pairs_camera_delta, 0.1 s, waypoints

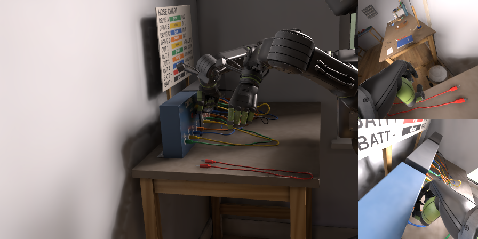R 80 -20 1603, -17 95 27, 27 -22 94, 4, tips 18 32 107, 18 58 109, 7 45 63, -10 43 56, -22 42 51. L 155 30 1272, -15 93 33, 31 -27 91, 9, tips 18 -30 106, 18 -65 108, 7 -43 74, -10 -40 66, -22 -39 59. Base. Camera 504, -7 -96 -26

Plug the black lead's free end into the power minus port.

R: position x=+0 y=-3 z=-1 rotation rx=+0.0 ry=+0.0 rz=-0.1 grip=+8 thumb thumb_x=+0 thumb_y=-5 thumb_z=+0 index index_x=-1 index_y=+7 index_z=-1 middle middle_x=+0 middle_y=-1 middle_z=+6 ring ring_x=+0 ring_y=-1 ring_z=+4 little little_x=+1 little_y=-2 little_z=+2 | L: position x=+0 y=+0 z=+1 rotation rx=+0.0 ry=+0.0 rz=-0.3 grip=+1 thumb thumb_x=-1 thumb_y=+0 thumb_z=+0 index index_x=+1 index_y=+0 index_z=+0 middle middle_x=+0 middle_y=+0 middle_z=+0 ring ring_x=+0 ring_y=+0 ring_z=+0 little little_x=+0 little_y=+0 little_z=+0 | base forward=+0 left=+0 turn_left=+0.0
